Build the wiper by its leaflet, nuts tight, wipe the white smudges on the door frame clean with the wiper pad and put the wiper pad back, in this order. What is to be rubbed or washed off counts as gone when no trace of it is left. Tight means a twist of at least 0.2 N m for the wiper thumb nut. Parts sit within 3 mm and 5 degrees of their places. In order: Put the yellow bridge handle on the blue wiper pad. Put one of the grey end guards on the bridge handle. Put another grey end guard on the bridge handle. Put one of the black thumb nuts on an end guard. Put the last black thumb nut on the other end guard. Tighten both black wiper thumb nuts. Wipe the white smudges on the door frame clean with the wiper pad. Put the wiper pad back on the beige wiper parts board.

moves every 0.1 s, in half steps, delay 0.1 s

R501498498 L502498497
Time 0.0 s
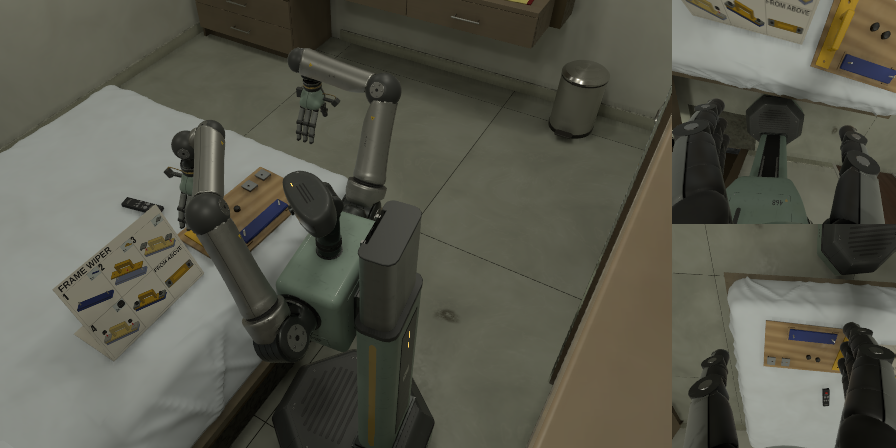C546 R472805661499600500458500409126t500425645i523574647m500574647r477574647e525739607 L394805564500600500542500591126t500576645i523426647m500426647r477426647e420742493

B500497500
B499490501
L501500498 B498480501
R504500501 B497469502
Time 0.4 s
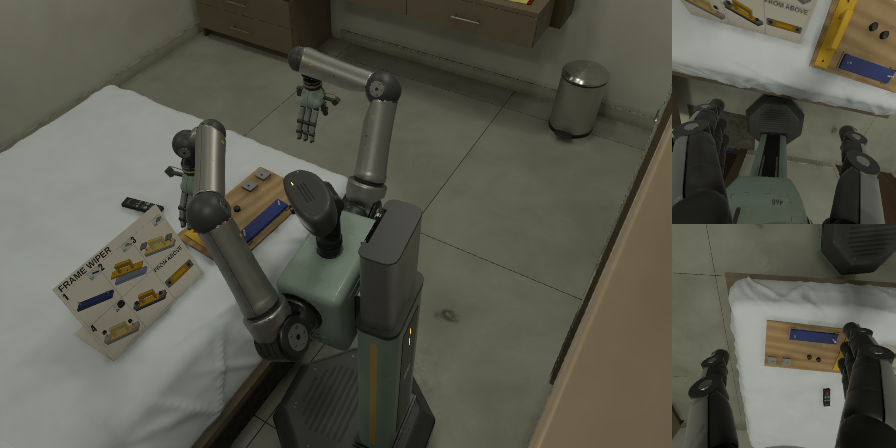C546 R474805664499600501458500409126t500425645i523574647m500574647r477574647e527739611 L395805567500600500542500591126t500576645i523426647m500426647r477426647e422742497

B496459502
B495452503
B495446503
B495441503
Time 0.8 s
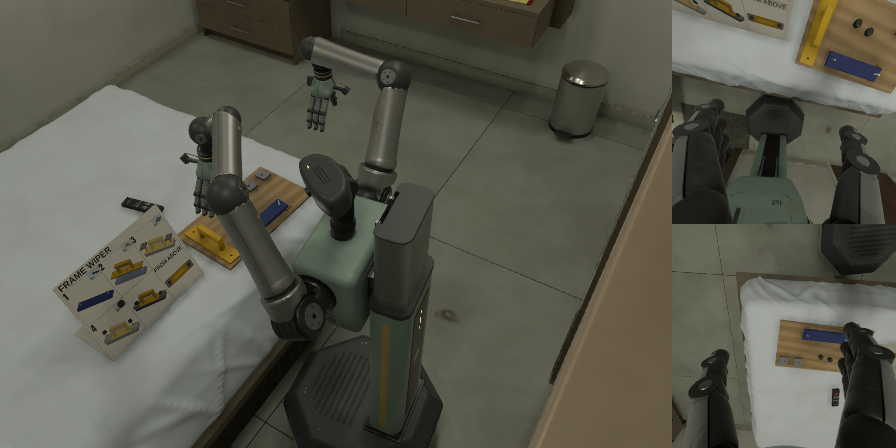C546 R483805682499600500459500409126t500425645i523574647m500574647r477574647e537739628 L406805584500600500541500591126t500576645i523426647m500426647r477426647e432742513

B495438504
B494437504
B494437504
B494439503
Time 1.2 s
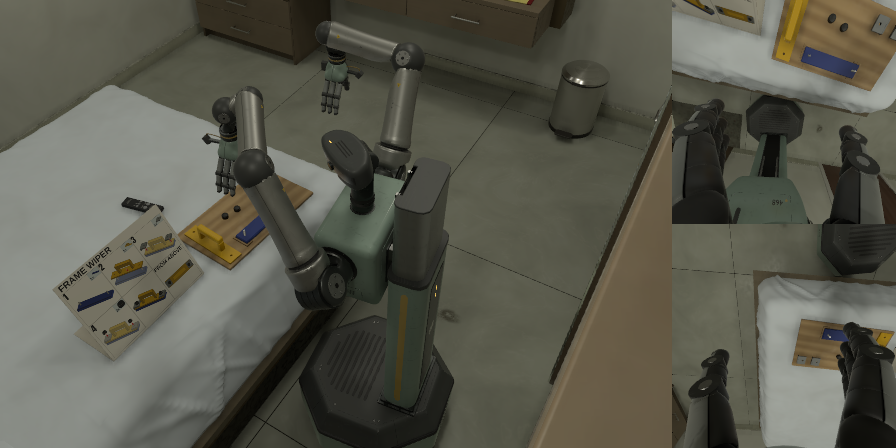C546 R495806706499600500460500408126t500425645i523574647m500574647r477574647e549739652 L419805607500600500540500592126t500576645i523426647m500426647r477426647e446742536

B495442503
B495447503
B496454503
B497463502
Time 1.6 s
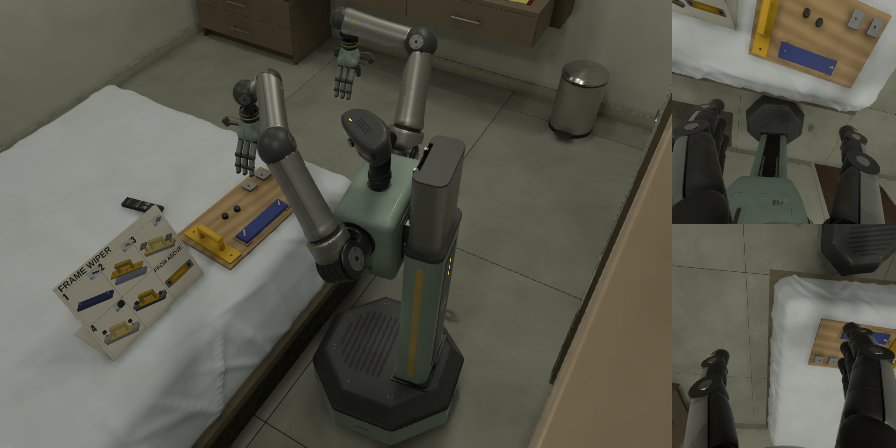C546 R505806726499600500461500408126t500425645i523574647m500574647r477574647e559739673 L429805626500600500539501592126t500576645i523426647m500426647r477426647e457742556

B498473502
B498483501
B499492500
hold
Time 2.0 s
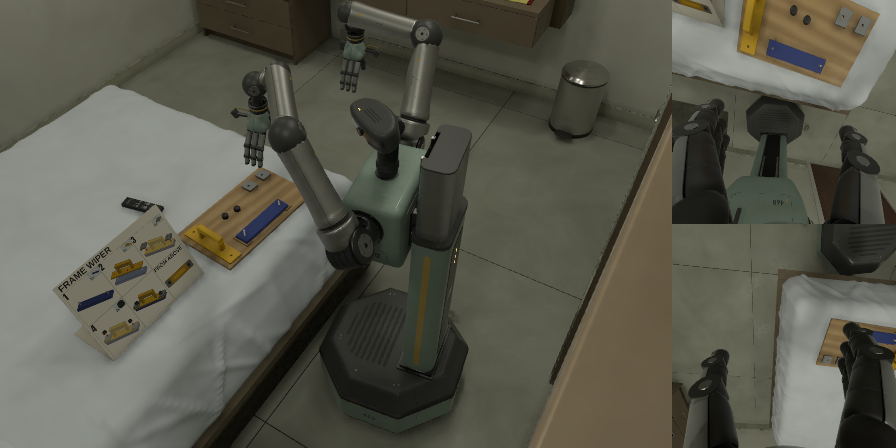C546 R508805733499600500461500408126t500425645i523574647m500574647r477574647e563739680 L433805633500600500539500592126t500576645i523426647m500426647r477426647e461742562

hold
hold
hold
R545510512493522517500t500501500i500499500m500499500r500499500e558518504 L485514494501474498500t500498500i500502500m500502500r500502500e488506496
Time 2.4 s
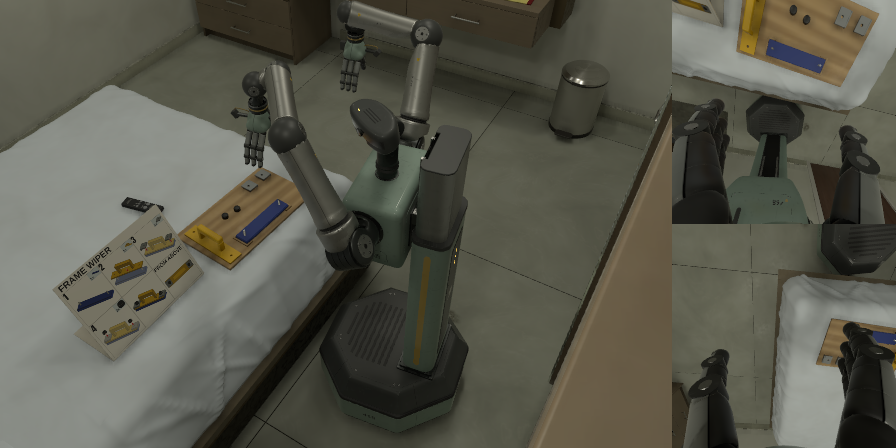C546 R508805733499600500461500408126t500425645i523574647m500574647r477574647e563739680 L433805633500600500539500592126t500576645i523426647m500426647r477426647e461742563

R585524525483544535500t500505500i500495500m500495500r500495500e614540502 L466530489501446498500t500495500i500505500m500505500r500505500e476508488
R587548526474552540500t500508500i500492500m500492500r500492500e627562511 L463536486501436498500t500492500i500508500m500508500r500508500e470510487
R563570522468550539500t500510500i500490500m500490500r500490500e615588531 L460536487502436497500t500490500i500510500m500510500r500510500e470510487
R527590514460544536500t500510500i500490500m500490500r500490500e591602544 L455538488502436497500t500490500i500510500m500510500r500510500e470514487
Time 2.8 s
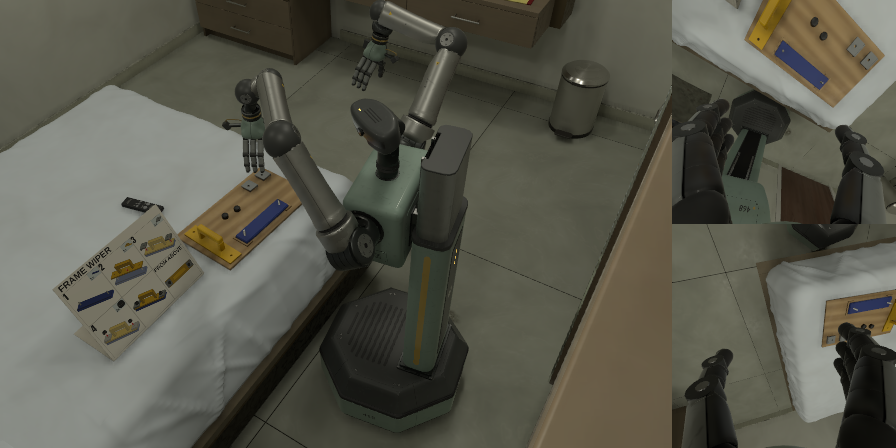C546 R524815738470595488435471430115t500432645i523565647m500565647r477565647e589752683 L425813631502600501497499600116t500568645i523434647m500434647r477434647e456744560

R494598505458538532500t500508500i500490500m500490500r500490500e568612553 L455538488502436497500t500491500i500511500m500511500r500511500e471516489
R465594495458530525500t500507499i500489499m500489499r500489499e539612559 L458538487502436497500t500493500i500511500m500511500r500511500e466518489
R445586488460522519500t500506499i500489499m500489499r500489499 L460536487502436497500t500494500i500511500m500511500r500511500
R429572482463516511500t500506500i500489500m500489500r500489500 L460536487501436498500t500494500i500511500m500511500r500511500
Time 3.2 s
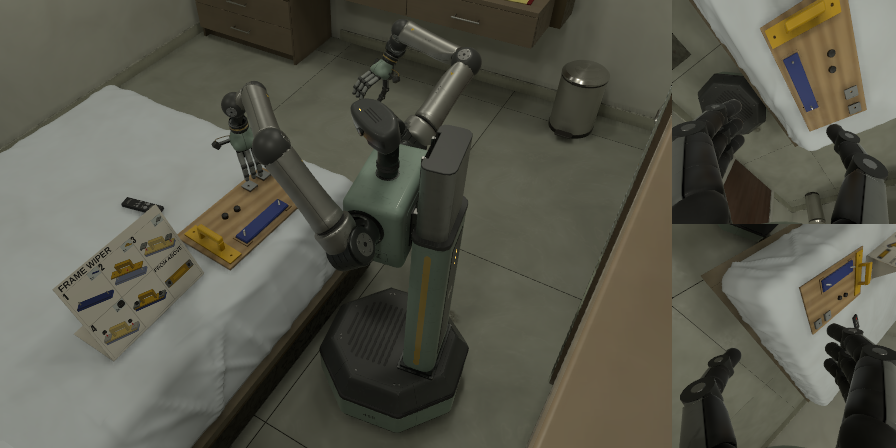C546 R518836738447579470431439460094t500441645i523552646m500552646r477552646e599776695 L416821629504600503450499587094t500559646i523447647m500447647r477447647e448748557

R422560479467512506500t500507499i500494500m500494500r500494500 L460538487501436498500t500493500i500511500m500511500r500511500e466526493
R415552475469510503500t500508499i500494500m500494500r500494500 L463540486501436498500t500492499i500511500m500511500r500511500e467526491
R413546471471506499500t500509500i500495500m500495500r500495500 L463540486502436497500t500491499i500512500m500512500r500512500e462532491
R411540467473504496500t500510500 L460546487504436498500t500490500i500512500m500512500r500512500
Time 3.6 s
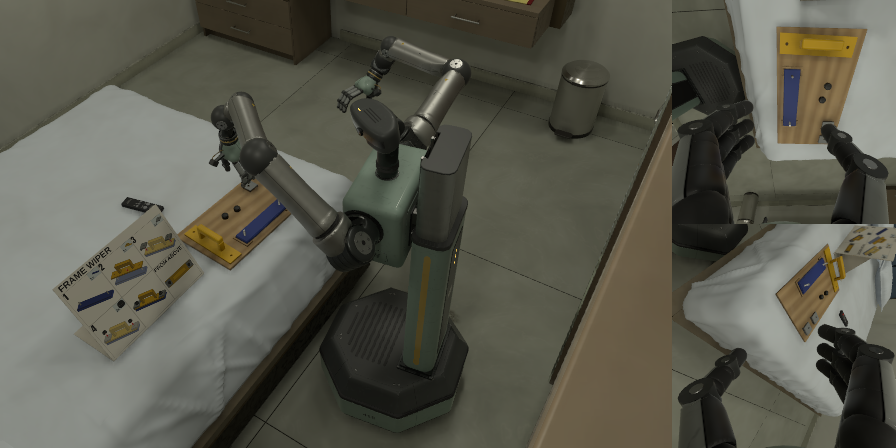C546 R499848733443569455431430481078t500449645i523545646m500545646r477545646e592792707 L407830627504600506416500554073t500551645i523460647m500460647r477460647e440755554

R409534466476504493500t500504500i500496500m500496500r500496500 L456552486503436500500t500490500i500510500m500510500r500510500
R406528463480504491500t500499500i500499500m500499500r500499500 L458554487502438501500t500490500i500505500m500505500r500505500
R410526464482502487500t500501500 L459554489503440502500t500490500i500503500m500503500r500503500
R431520469486502488500t500504500 L471542489503452502500t500490500
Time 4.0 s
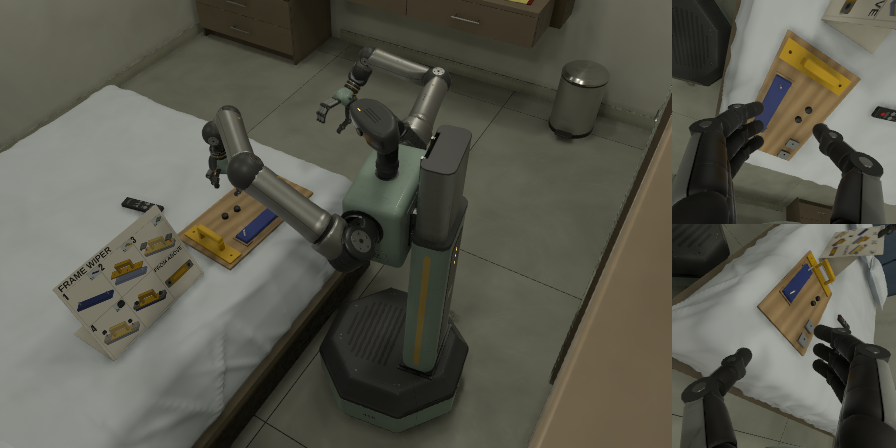C546 R479855727447564445425434495072t500452645i523542646m500542646r477542646e575809717 L397842625500600509400499510054t500541645i523469647m500469647r477469647e431764551

R454512475491502491500t500509500i500495500m500495500r500495500e444548517 L481530492502466501500t500498500i500502500m500502500r500502500
R466504479496500492500t500501500i500500501m500500501r500500501e457516509 L486520492502474501500t500491499i500506499m500506499r500506499
R465504480496500492500t500501500i500499500m500499500r500499500e456506511 L486520492502476501500t500498500i500501500m500501500r500501500
R456506479495500489500i500502500m500502500r500502500e447502509 L483526493503472500500t500498500
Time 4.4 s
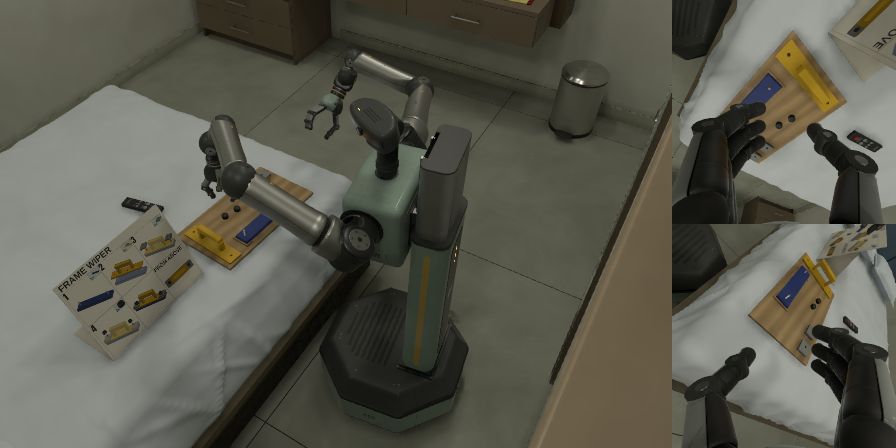C546 R470857722450564442421438499066t500456645i523541647m500541647r477541647e565815720 L393848624497600509401499487043t500534645i523473647m500473647r477473647e427769550

R437514471495502482500e427500510 L474538492504458501500t500497500i500498500
R418520460494506474500e405494509 L465552488504444501500
R407524455496508468500e386488506 L460560487502438501500
R408526457501512464500e382478498 L459560489502436501500t500499500
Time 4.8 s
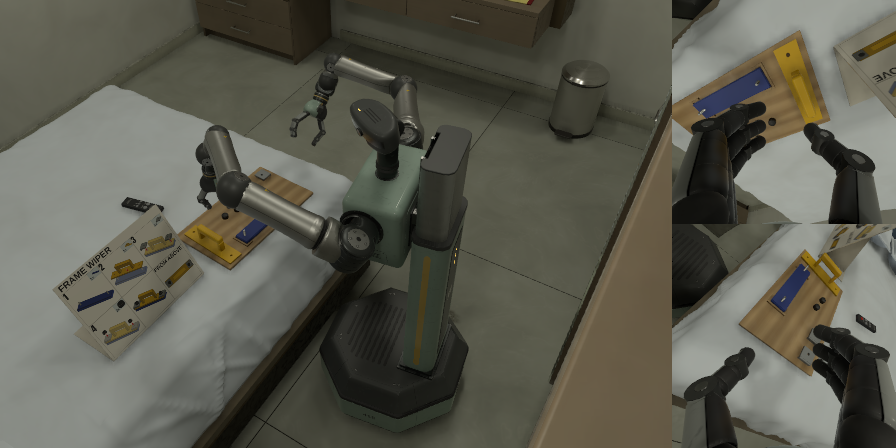C546 R453862715461569440411454505067t500456645i523542647m500542647r477542647e546814722 L386859622493599510413499450043t500532645i523471647m500471647r477471647e423777549

R409534463507516459500e370472487 L461558490503436502500
R410538469515522454500e364464475 L464558489503442502500
R412542480524530451500e361456459 L479562492504464501500
R417544493533536452500e357452439 L495560497
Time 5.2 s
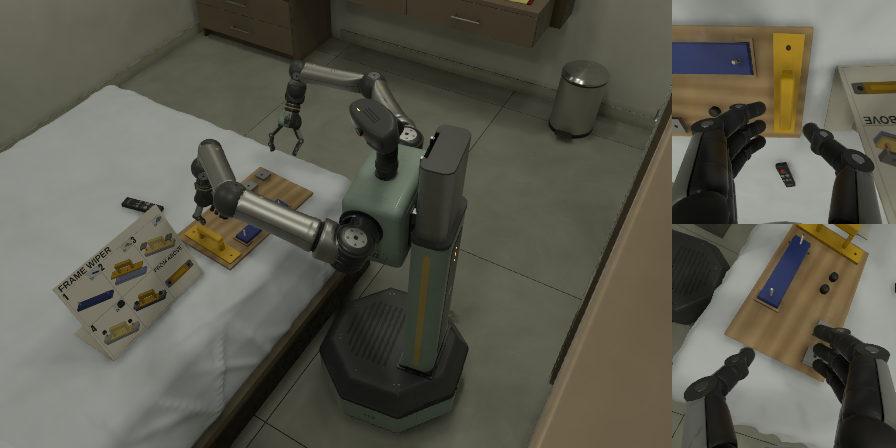C546 R433871709479585451403486518067t500456645i523542647m500542647r477542647e517806717 L378872621489599508439500421043t500531645i523471647m500471647r477471647e419786550

R423540505541542455500e365450425 L502552497
R428536516546546462500e371454409 L502538497
R430528524551548472500e380464399 L502518497
R434524525553544481500e393498398
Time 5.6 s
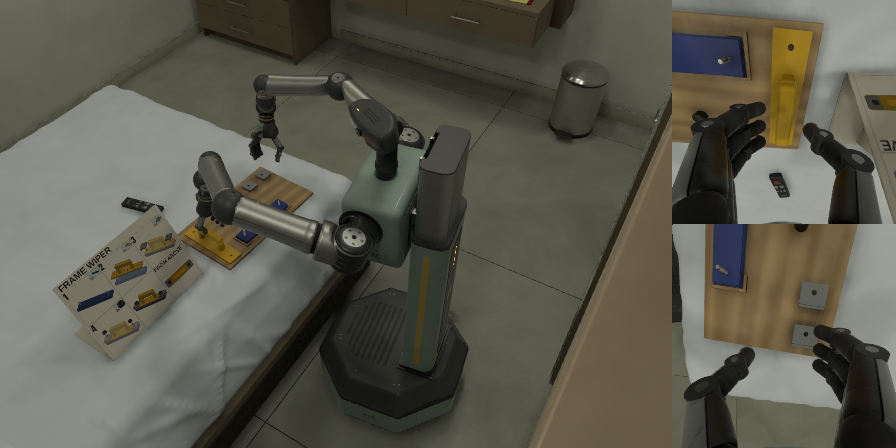C546 R417880714496599485413504548067t500456645i523542647m500542647r477542647e489796699 L378881621489599509440500420043t500531645i523471647m500471647r477471647e418791550

R459536513536528491500e433526436
R488558499513510499500e477532481
R503558500503502502500e500532507
R504542498
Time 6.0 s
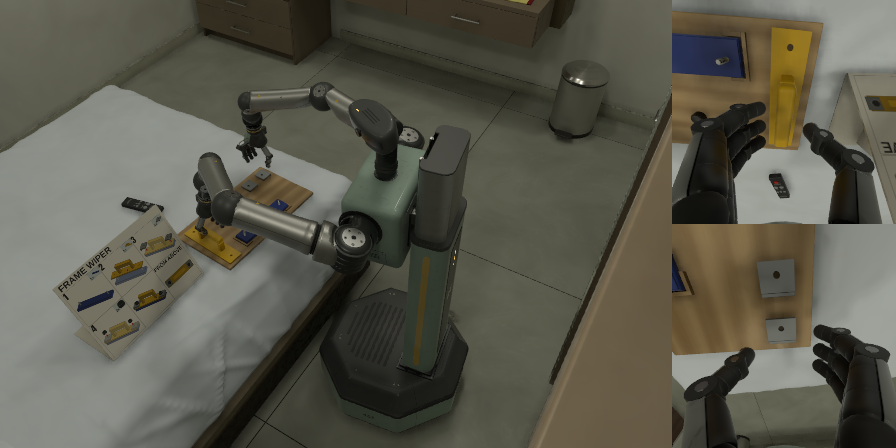C546 R412890716499600501420499559067t500456645i523542647m500542647r477542647e481800692 L378881621489599509439500420043t500531645i523471647m500471647r477471647e418791550

R503522495 L501498498
hold
hold
hold
hold
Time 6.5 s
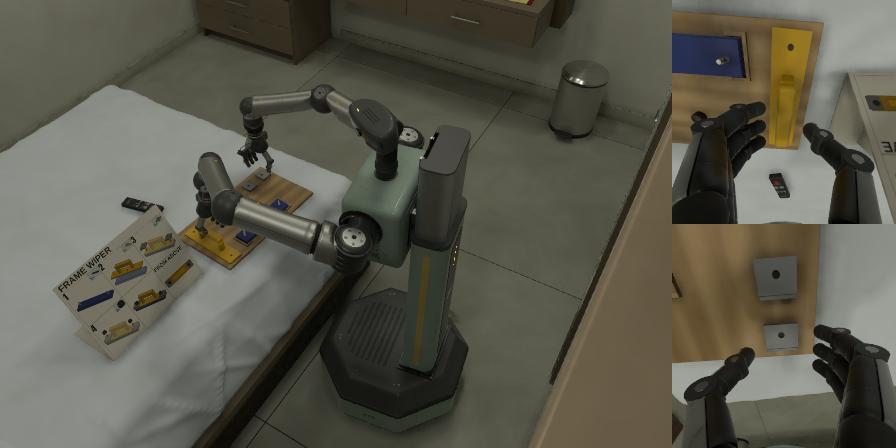C546 R412893716499600501420499559067t500456645i523542647m500542647r477542647e481802692 L378881621489599509439500420043t500531645i523471647m500471647r477471647e418791550

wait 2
R505496496 L502496497
hold
R504496498
hold
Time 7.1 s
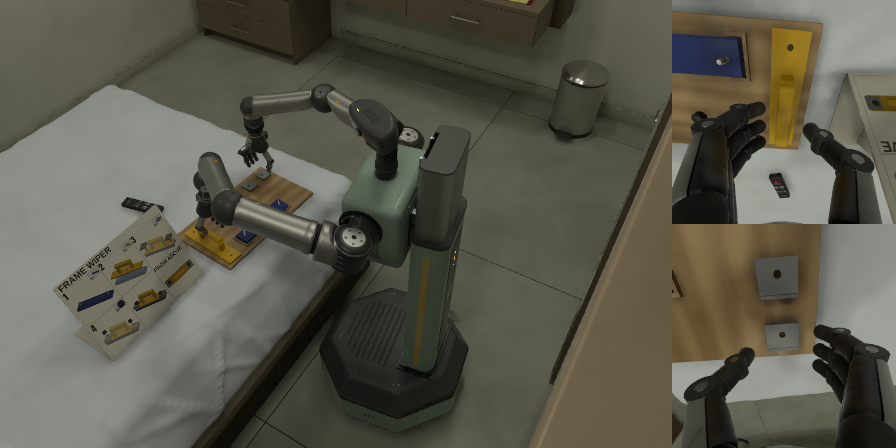C546 R412892716499600501420499559067t500456645i523542647m500542647r477542647e482802693 L378881620489599509439500420043t500531645i523471647m500471647r477471647e418791549

hold
L502512497t500496500i500503500m500503500r500503500
L502526497i500501500m500502500r500502500
L502532497497500500500t500490498i500505499m500506499r500506499
L502532497497502500500t500498500i500502500m500502500r500502500
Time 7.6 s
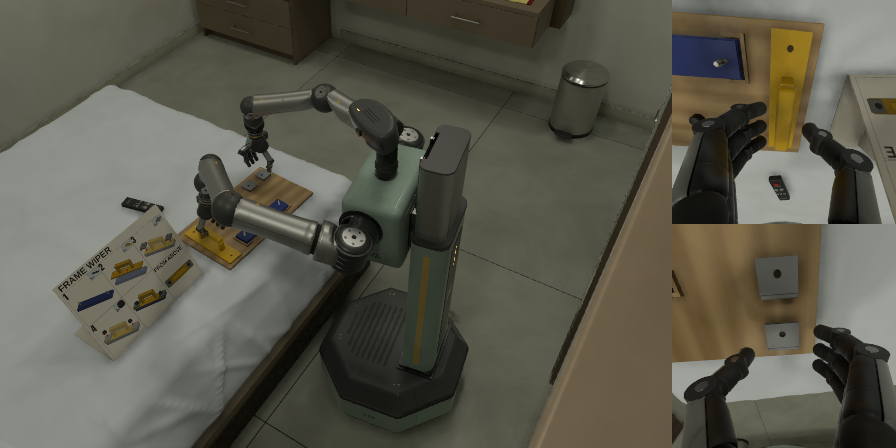C546 R412892716499600501420499559067t500456645i523542647m500542647r477542647e482802693 L378885620489599509439500420038t500529645i523472647m500473647r477473647e418794550

L501532496t500494498i500503499m500504499r500504499
L501528496t500500501i500500501m500501500r500501500
L501520498t500496500i500504500m500504500r500504500
L501510498t500497501m500504501r500504501
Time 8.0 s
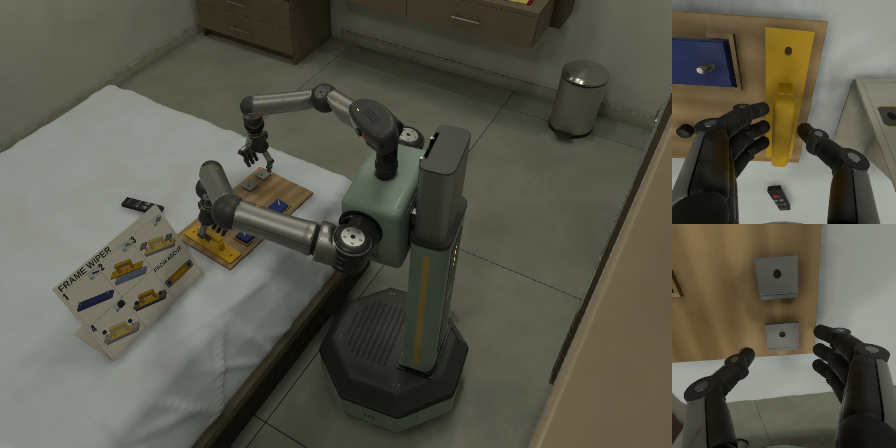C546 R412892716499600501420499559067t500456645i523542647m500542647r477542647e482802693 L378892620489599507439499421030t500524644i523474646m500476646r477476646e417797551

Lt500496500i500505500m500504500r500504500
Lt500496500i500505500m500505500r500505500
Lt500496500i500504500m500506500r500506500
L501498498t500501500i500505500m500501500r500501500
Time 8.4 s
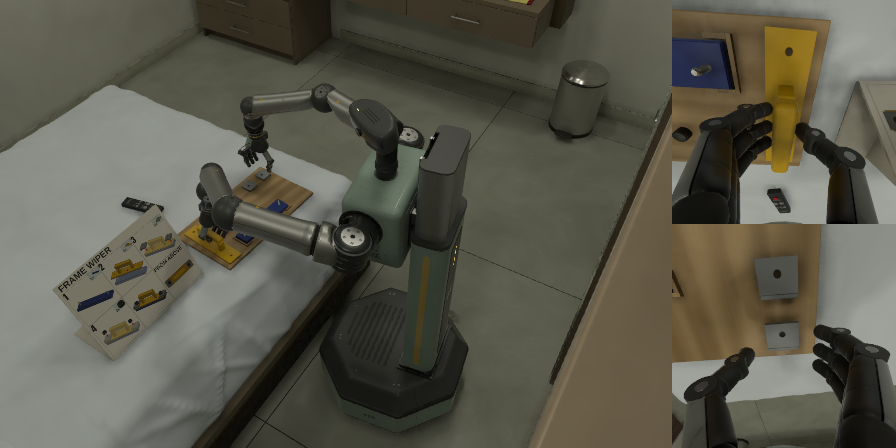C546 R412892716499600501420499559067t500456645i523542647m500542647r477542647e482802693 L378892620489599508439499421023t500521645i523480647m500481647r477481647e417798551

Lt500499500i500501500m500501500r500501500
Lt500489497i500504499m500505498r500505498
Lt500479492i500508497m500510496r500510496
L501494498t500474488i500512496m500514495r500514495
L503472500i500512495r500514495
L506448502502504501500i500513495m500515495r500515495
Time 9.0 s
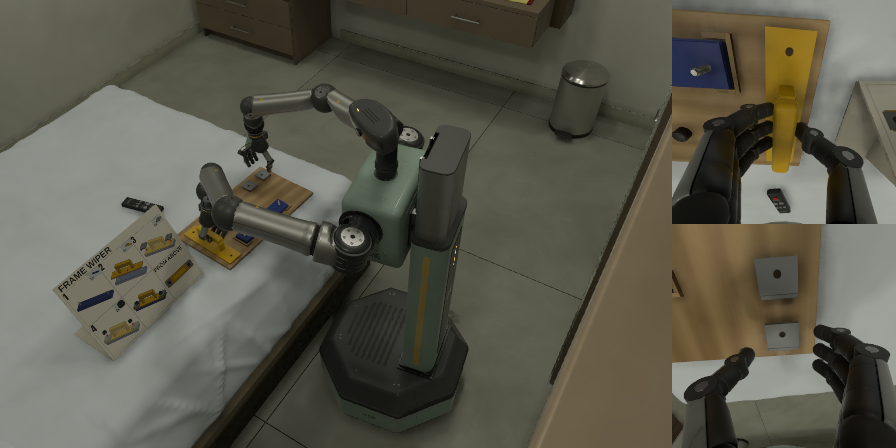C546 R412893716499600501420499559067t500456645i523542647m500542647r477542647e482802693 L378892620489599507439499421020t500519645i523481647m500481647r477481647e417797551

L516446511502518501500
L531458519500536500500t500476489e509470511
L544474531498556499500e512474518
L554484538500568500500e512478521
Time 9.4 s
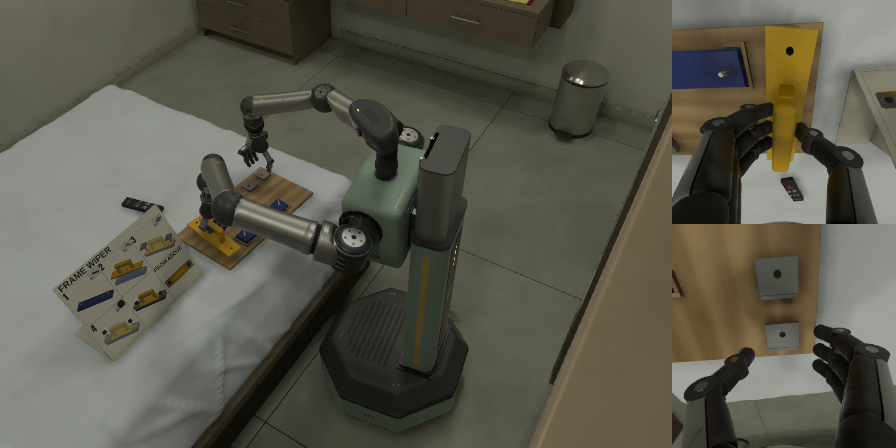C546 R412892716499600501420499559067t500456645i523542647m500542647r477542647e482801693 L384882624491599510421499439020t500519644i523481646m500482647r477482647e419790551

L561492542500572500500
L561490542500574500500
L561490542501574498500
L561490542501572498500
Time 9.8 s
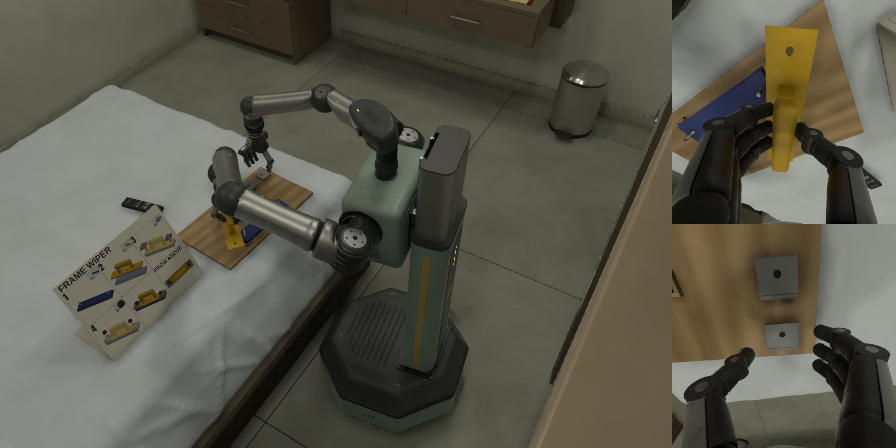C546 R412892716499600501420499559067t500456645i523542647m500542647r477542647e482802693 L395880633497599513401499483020t500519644i523481646m500481647r477481647e422786556

L561490542500574500500
L561490542500574500500
L558492543501572498500e529486549
L552496537501564498500e528488547
